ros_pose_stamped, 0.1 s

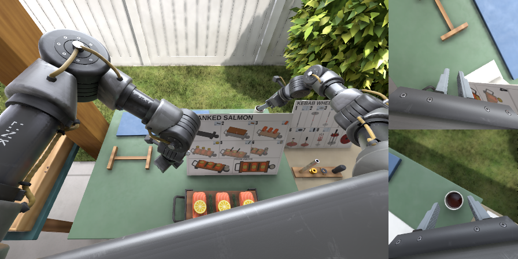R 630 -525 98, 41 23 -88, 50 -87 0, 67. L 391 26 148, 24 17 -96, 58 -81 0, 21. Base. Camera 121 -16 727, 56 -13 -82, -22 -98 0
right_pose: {position: {x: 0.6298, y: -0.5248, z: 0.0979}, orientation: {x: -0.937, y: -0.251, z: -0.234, w: 0.062}}
right_gripper: {position: 0.0669}
left_pose: {position: {x: 0.3905, y: 0.0258, z: 0.1481}, orientation: {x: -0.942, y: -0.303, z: -0.141, w: 0.047}}
left_gripper: {position: 0.0205}
base: {forward: 0.0000, left: 0.0000, turn_left: 0.000}

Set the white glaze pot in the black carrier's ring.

right_pose: {position: {x: 0.6335, y: -0.5228, z: 0.0776}, orientation: {x: -0.937, y: -0.251, z: -0.233, w: 0.062}}
right_gripper: {position: 0.0619}
left_pose: {position: {x: 0.3905, y: 0.0255, z: 0.1482}, orientation: {x: -0.942, y: -0.303, z: -0.141, w: 0.046}}
